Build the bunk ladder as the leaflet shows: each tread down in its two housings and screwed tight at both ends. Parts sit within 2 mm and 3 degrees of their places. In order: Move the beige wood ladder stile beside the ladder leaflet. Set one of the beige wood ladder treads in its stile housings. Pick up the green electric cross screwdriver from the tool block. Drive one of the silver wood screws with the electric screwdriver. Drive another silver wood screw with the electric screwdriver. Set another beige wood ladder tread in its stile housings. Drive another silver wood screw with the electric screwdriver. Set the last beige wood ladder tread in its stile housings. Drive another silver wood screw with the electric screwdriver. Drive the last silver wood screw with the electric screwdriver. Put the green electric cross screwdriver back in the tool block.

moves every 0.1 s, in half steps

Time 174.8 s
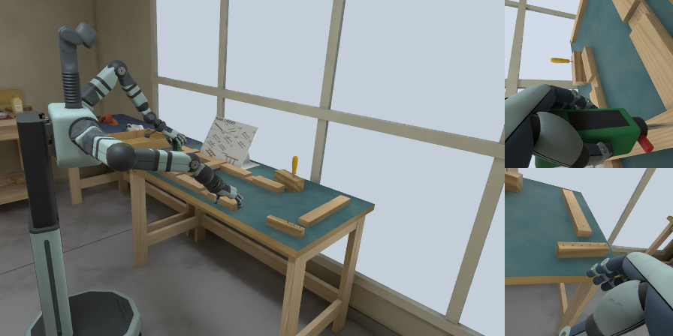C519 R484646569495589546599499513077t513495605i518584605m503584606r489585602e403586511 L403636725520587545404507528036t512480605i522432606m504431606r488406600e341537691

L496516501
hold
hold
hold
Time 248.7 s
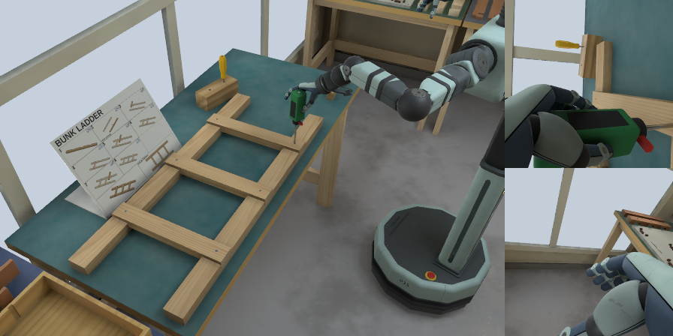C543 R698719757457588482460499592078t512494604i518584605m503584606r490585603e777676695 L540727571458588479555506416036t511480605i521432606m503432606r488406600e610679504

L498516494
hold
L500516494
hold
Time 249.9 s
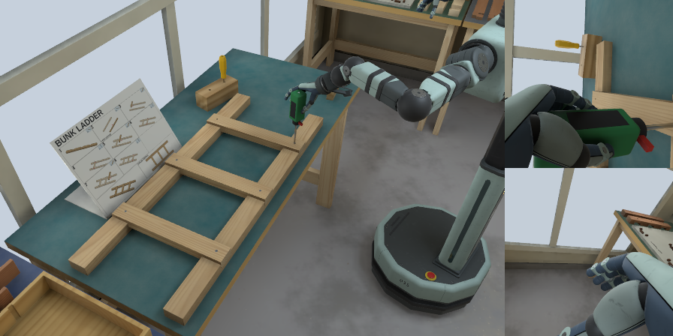C543 R698719757457588482460499592078t512494604i518584605m503584606r490585603e777676695 L540727571458588479555506416036t512480605i521432606m503432606r488406600e610679504

hold
hold
hold
hold
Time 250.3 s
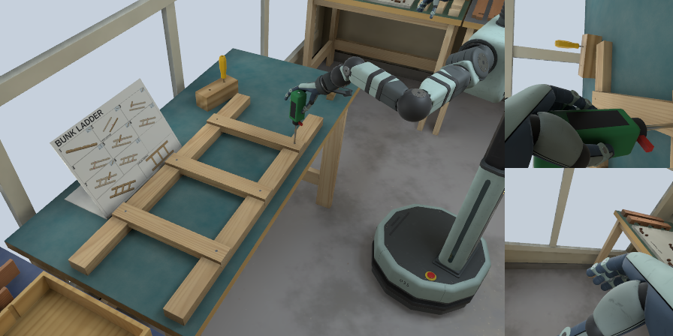C543 R698719757457588482460499592078t512494604i518584605m503584606r490585603e777676695 L540727571458588479555506416036t512480605i520432606m503432606r488406600e610679504

hold
L500518494
hold
hold
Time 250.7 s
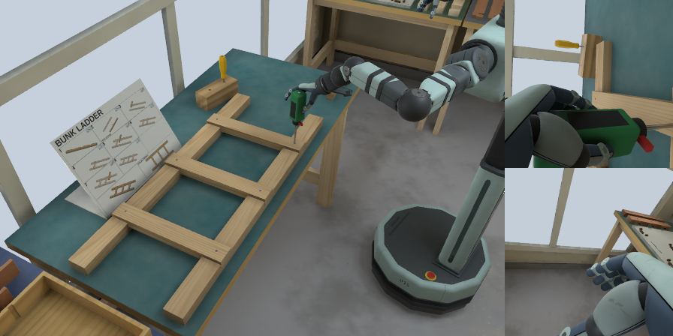C543 R698719757457588482460499592078t512494604i518584605m503584606r490585603e777676695 L540727571458588479555506417036t512480605i520432606m503432606r488406600e610679504

hold
hold
hold
hold
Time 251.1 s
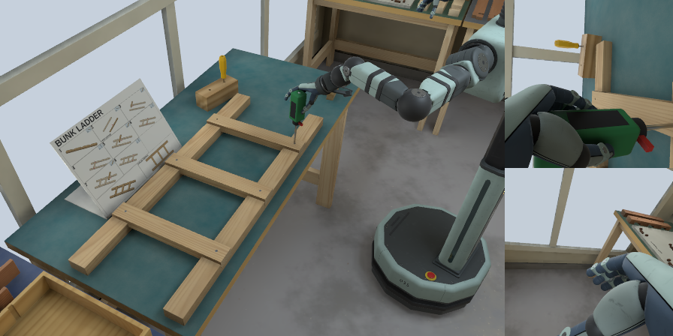C543 R698719757457588482460499592078t512494604i518584605m503584606r490585603e777676695 L540727571458588479555506417036t512480605i520432606m503432606r488406600e610679504

hold
hold
L500518494
L500520494
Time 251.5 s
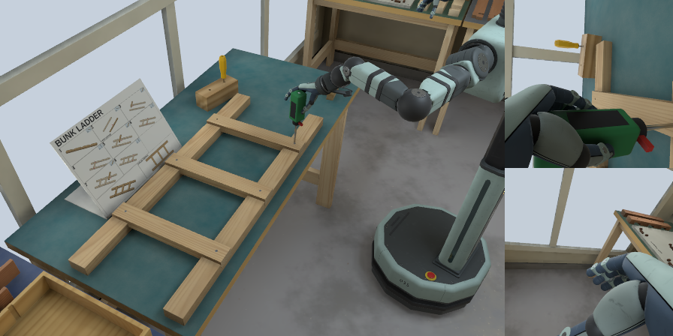C543 R698719757457588482460499592078t512494604i518584605m503584606r490585603e777676695 L540727571458588479555506417036t512480605i520432606m503432606r488406600e610679504

L500522494
L498524494
L498526492
hold
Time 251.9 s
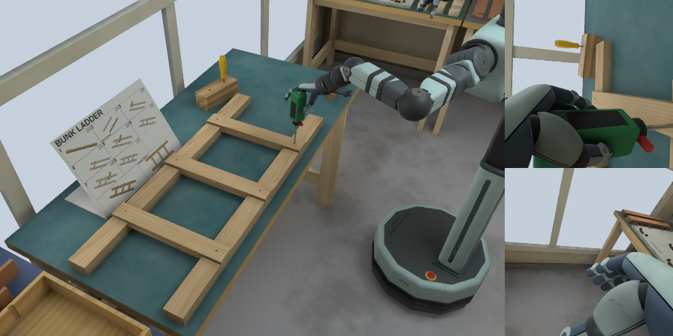C543 R698719757457588482460499592078t512494604i518584605m503584606r490585603e777676695 L540727571457588479555506417036t512481605i520432606m503432606r488406600e610679504

L498526492
hold
hold
hold
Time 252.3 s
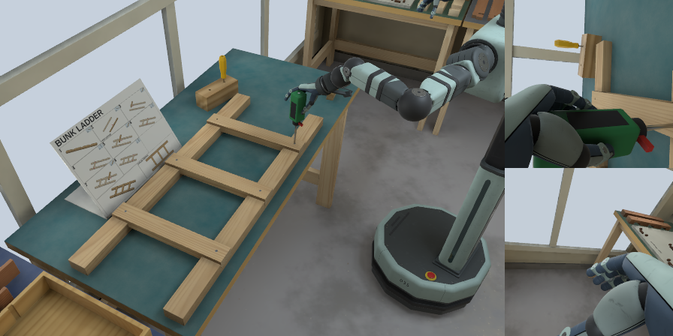C543 R698719757457588482460499592078t512494604i518584605m503584606r490585603e777676695 L540728571457588479555506417036t512481605i520432606m503432606r488406600e610679504

L498526492
hold
hold
hold
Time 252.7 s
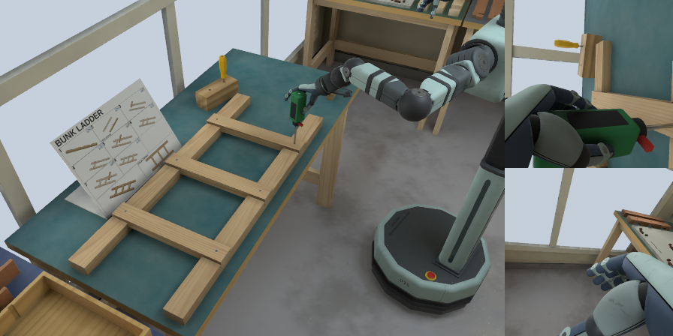C543 R698719757457588482460499592078t512494604i518584605m503584606r490585603e777676695 L540728571457588479555506417036t512481605i520432606m503432606r488406600e610679504

hold
L498526494
hold
hold
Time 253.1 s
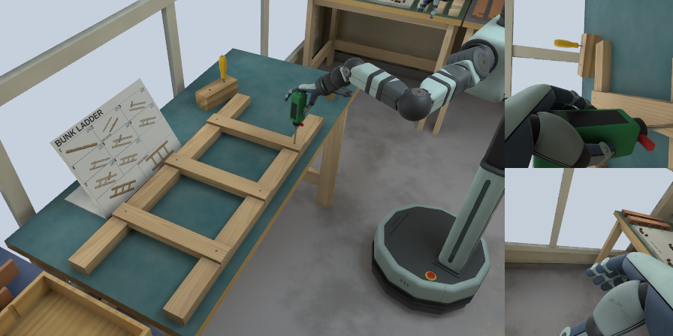C543 R698719757457588482460499592078t512494604i518584605m503584606r490585603e777676695 L540728571458588478555506417036t514481605i520431606m503433606r488406600e610679505

hold
hold
hold
L498526494
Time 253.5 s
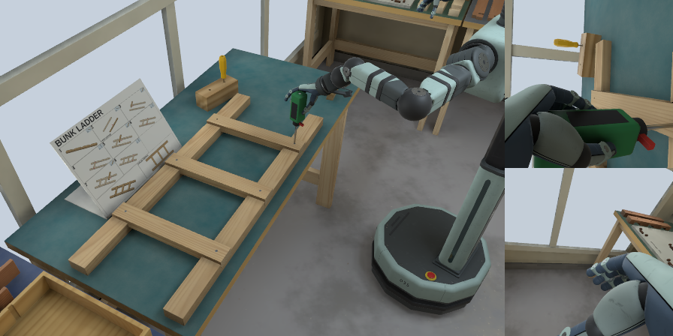C543 R698719757457588482460499592078t512494604i518584605m503584606r490585603e777676695 L540728571458588478555506417036t515481605i520431606m503433606r488406600e610679505

hold
hold
hold
L496528492
